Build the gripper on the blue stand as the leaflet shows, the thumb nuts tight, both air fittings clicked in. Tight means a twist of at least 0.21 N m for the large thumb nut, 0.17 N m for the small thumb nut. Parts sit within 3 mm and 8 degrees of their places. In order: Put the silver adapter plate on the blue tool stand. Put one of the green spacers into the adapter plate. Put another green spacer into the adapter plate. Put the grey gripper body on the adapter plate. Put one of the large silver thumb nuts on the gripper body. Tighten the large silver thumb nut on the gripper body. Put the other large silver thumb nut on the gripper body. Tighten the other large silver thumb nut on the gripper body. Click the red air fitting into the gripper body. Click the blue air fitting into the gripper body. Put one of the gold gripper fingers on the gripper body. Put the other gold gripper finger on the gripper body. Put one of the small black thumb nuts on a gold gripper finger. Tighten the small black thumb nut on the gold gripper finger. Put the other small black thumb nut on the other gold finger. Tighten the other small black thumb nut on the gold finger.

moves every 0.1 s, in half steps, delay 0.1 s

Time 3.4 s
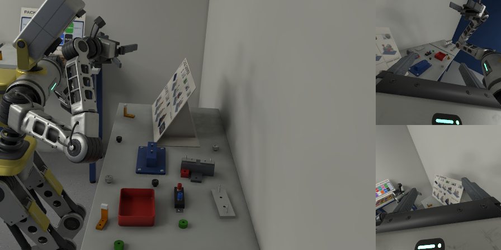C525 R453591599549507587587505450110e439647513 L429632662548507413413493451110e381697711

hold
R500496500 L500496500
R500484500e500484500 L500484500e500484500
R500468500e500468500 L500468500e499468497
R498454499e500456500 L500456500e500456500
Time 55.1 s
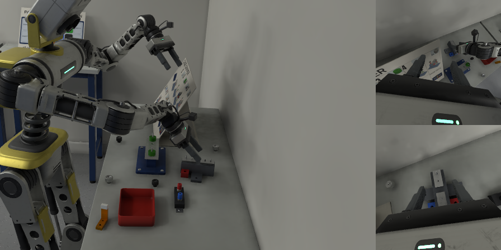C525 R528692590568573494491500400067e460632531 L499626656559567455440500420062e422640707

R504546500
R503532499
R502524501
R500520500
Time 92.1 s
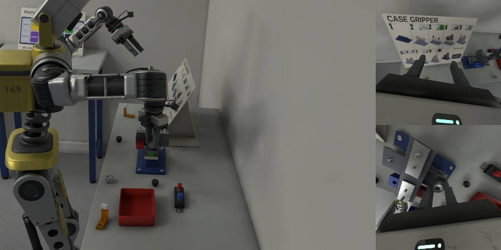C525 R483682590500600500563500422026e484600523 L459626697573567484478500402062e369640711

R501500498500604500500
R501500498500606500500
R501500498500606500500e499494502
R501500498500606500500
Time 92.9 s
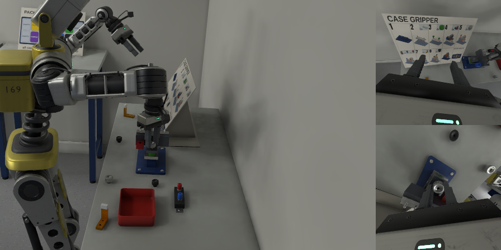C525 R483682591500600500418500443026e483598524 L459626697573567484478500402062e369640711

R501500498500606500500e499492502
R501500498500606500500
R499500497500604500500
R499500497499604502500e498490503
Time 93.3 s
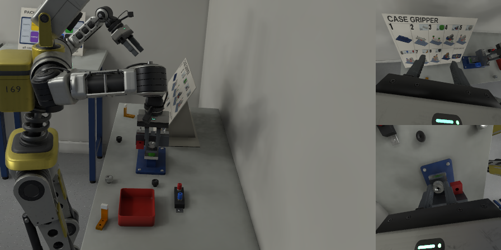C525 R483682591500600501401500516026e483597525 L459626697573567484478500402062e368640711

R499500497499606502500
R499500497499606502500
R499500497499606502500e499490506
R499500497499604502500
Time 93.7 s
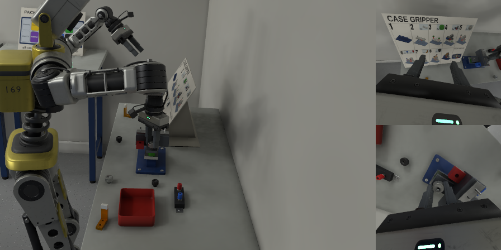C525 R483682591500600500434500575026e483595525 L459626697573567484478500402062e369640711

R499500497500604500500
R499500497500606500500
R498500499500606500500e498490503
R498500499500606500500
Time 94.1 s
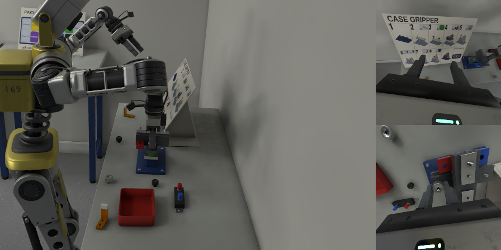C525 R483682590500600500505500600026e483594526 L459626697573567484478500402062e369640711

R498500499500604500500e497486510
R498500499500604500500
R498500499500606500500
R498500499500602500500e498488508
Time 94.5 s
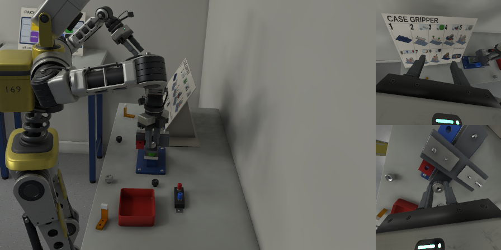C525 R483682590500600500573500568026e482591528 L459626697573567484478500402062e369640711

R500500500500570500500
R500500500500530500500
hold
hold
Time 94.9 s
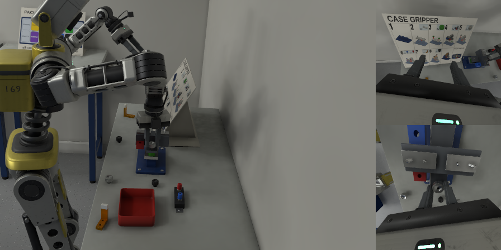C525 R483682590500600500594500533026e482590529 L459626697573567484478500402062e368640711

R500500500500500500510
R500500500500500500509
hold
hold
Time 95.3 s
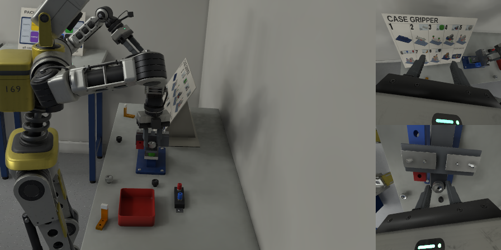C525 R483682590500600500594500533035e482590529 L459626697573567484478500402062e368640711

R500500500500496500500
R500500500500464500500
R500500500500424500500
R500500500500402500500e502512492
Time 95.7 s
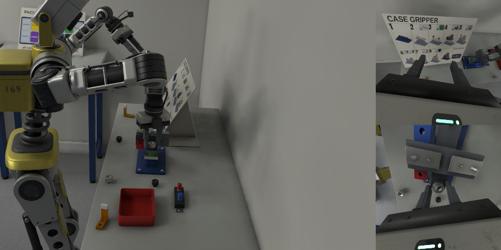C525 R483682590500600500582500557035e482591528 L459626697573567484478500402062e368640711

R500500500500396500500
R500500500500394500500e501506498
R500500500500394500500
R500500500500396500500
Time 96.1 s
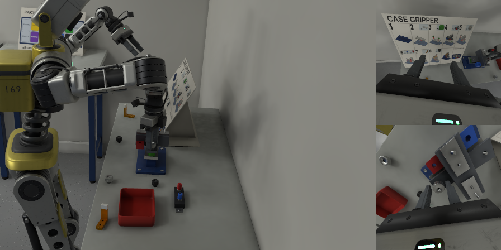C525 R483682590500600500528500596035e482592527 L459626697573567484478500402062e368640711

R500500500500396500500e502510497
R500500500500394500500
R500500500500394500500
R500500500500396500500e501506498
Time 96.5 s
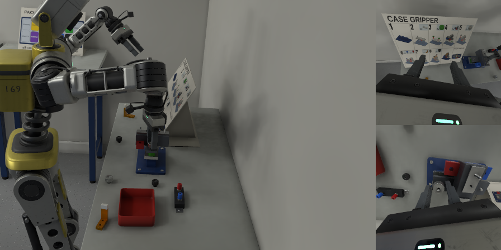C525 R483682590500600501453500588035e483594526 L459626697573567484478500402062e369640711

R500500500500396500500
R500500500500394500500
R500500500500394500500e501506498
R500500500500394500500
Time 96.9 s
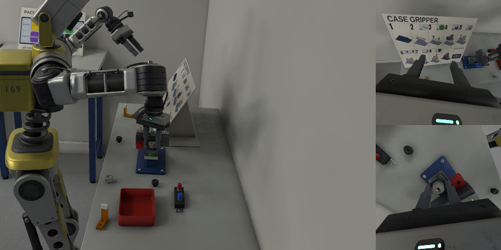C525 R483682590500600501402500521035e483597525 L459626697573567484478500402062e368640711

R500500500498396499500
R500500500500396500500e500504500
R500500500500394500500
R500500500500394500500
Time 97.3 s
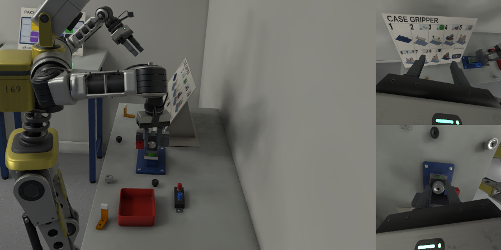C525 R483682590500600500415500447035e483598524 L459626697573567484478500402062e369640711

R500500500500396500500e501504498
R500500500500396500500
R500500500500394500500
R500500500500394500500e500502496
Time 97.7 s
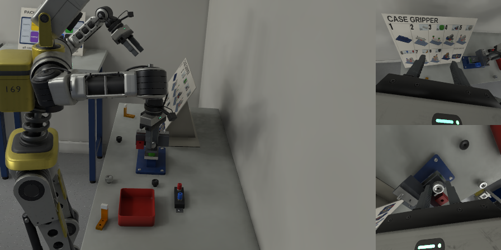C525 R483682590500600500467500406035e483599524 L459626697573567484478500402062e369640711

R502500501500394500500
R500500500500394500500
R500500500502396501500e500504500
R500500500502396501500
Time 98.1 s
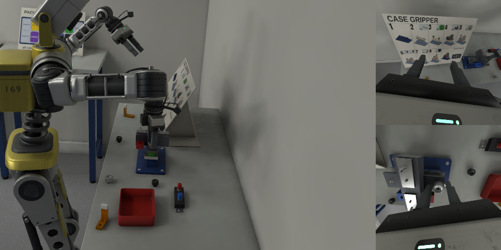C525 R483682590500600500543500410035e484600524 L459626697573567484478500402062e369640711

R500500500500398500500
R500502500500430500500
R500500500500470500500
hold
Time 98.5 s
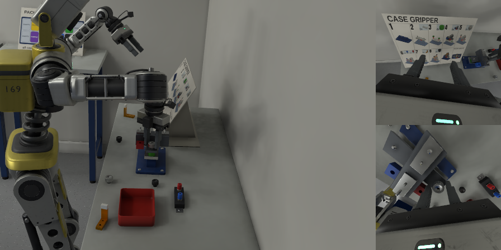C525 R483682590500600500586500449035e484601523 L459626697573567484478500402062e369640711

hold
R500500500500500500465
hold
hold
hold
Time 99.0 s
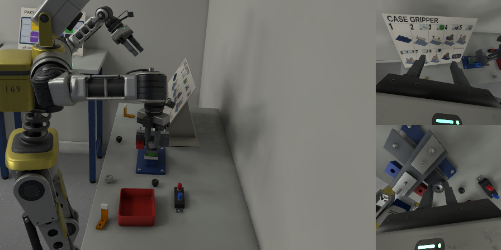C525 R483682590500600500587500450026e484601523 L459626697573567484478500402062e369640711

R500500500500504500500
R500500500500536500500e499492502
R500500500500576500500
R500500500500598500500
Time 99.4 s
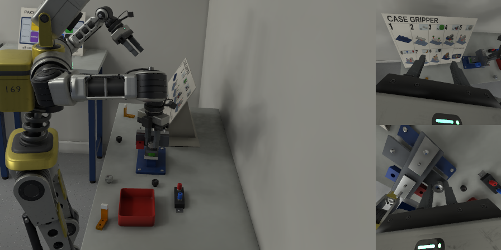C525 R483682590500600500576500435026e484600523 L459626697573567484478500402062e369640711

R500500500500604500500e499492502
R501500498500606500500
R501500498500606500500
R501500498500606500500e499494502
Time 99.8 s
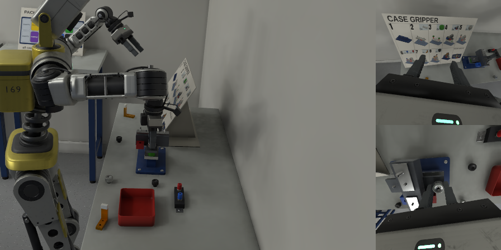C525 R483682590500600500510500401026e484599524 L459626697573567484478500402062e369640711

R501500498500606500500
R501500498500604500500
R501500498500604500500e499494502
R501500498500606500500
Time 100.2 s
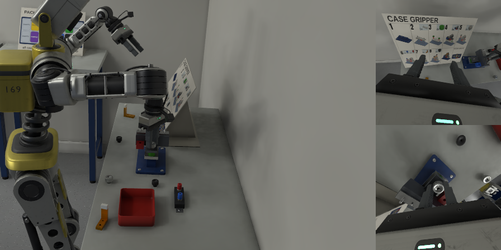C525 R483682591500600500438500421026e483599524 L459626697573567484478500402062e369640711

R501500498498606499500
R501500498498606499500e500494504
R501500498500604500500
R499500497500604500500e498490503
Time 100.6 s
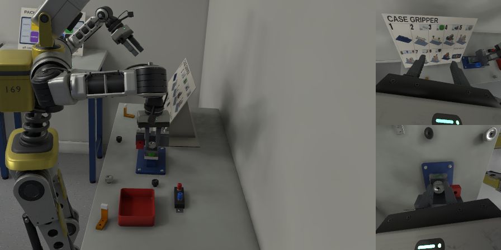C525 R483682591500600500401500487026e483597525 L459626697573567484478500402062e369640711

R499500497500606500500
R499500497499606502500
R499500497499606502500e499490506
R499500497499606502500
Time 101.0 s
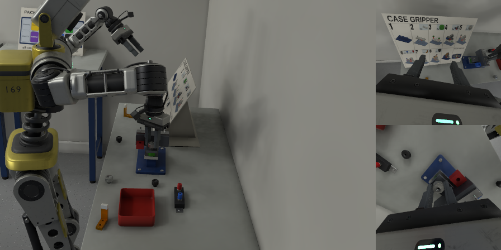C525 R483682591500600500420500560026e483596525 L459626697573567484478500402062e369640711

R499500497500604500500
R499500497500604500500
R499500497499606502500e498488508
R498500499499606502500
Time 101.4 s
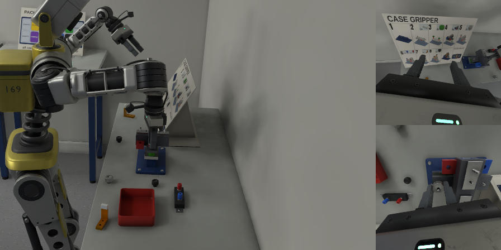C525 R483682590500600500494500600026e483594526 L459626697573567484478500402062e368640711

R498500499500606500500
R498500499500604500500
R498500499500604500500e498490508
R498500499500606500500
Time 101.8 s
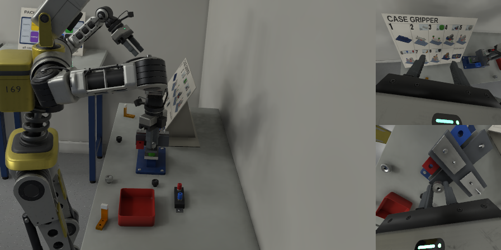C525 R483682590500600500558500582026e483593527 L460626697573567484478500402062e369640711

R500500500500602500500e498488508
R500500500500570500500
R500500500500530500500
hold
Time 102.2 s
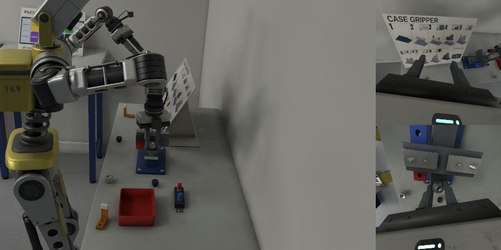C525 R483682590500600500594500534026e482590528 L459626697573567484478500402062e369640711

hold
R500500500500500500510
R500500500500500500509
R500500500500496500500
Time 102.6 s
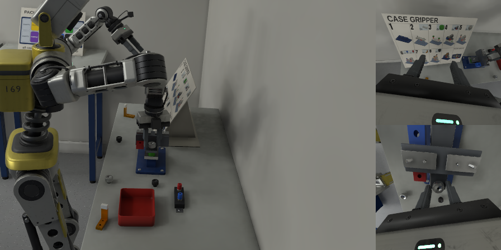C525 R483682590500600500594500533036e482590528 L459626697573567484478500402062e368640711

R500500500500464500500
R500500500500424500500
R500500500500402500500e501508498
R500500500500396500500
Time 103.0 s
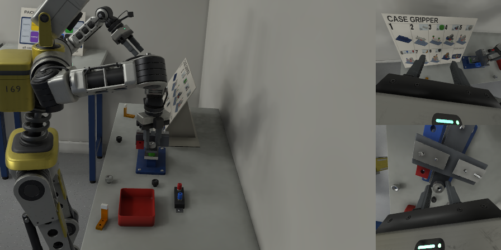C525 R483682590500600500576500565035e482592527 L459626697573567484478500402062e368640711

R500500500500394500500
R500500500500394500500e502508497
R500500500500396500500
R500500500500396500500
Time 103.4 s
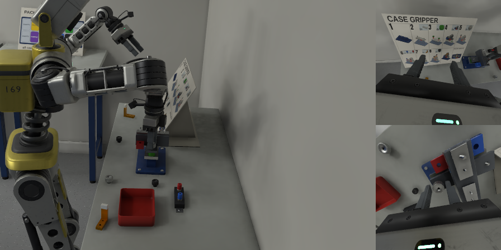C525 R483682590500600500509500600035e483593526 L459626697573567484478500402062e369640711

R500502500500396500500e501506498
R500500500500394500500
R500500500500394500500
R500500500500396500500
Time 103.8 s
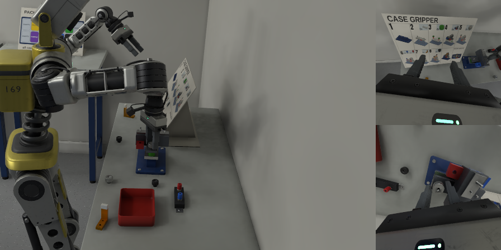C525 R483682590500600500437500578035e483595526 L459626697573567484478500402062e369640711

R501500498500396500500e500502500
R500500500500394500500
R500500500500394500500
R500500500500396500500
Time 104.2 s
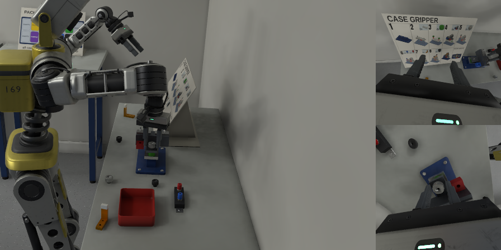C525 R483682590500600500401500511035e483596525 L459626697573567484478500402062e369640711

R500500500500396500500e501504498
R500500500500394500500
R500500500501394498500
R500500500501396498500e500504500
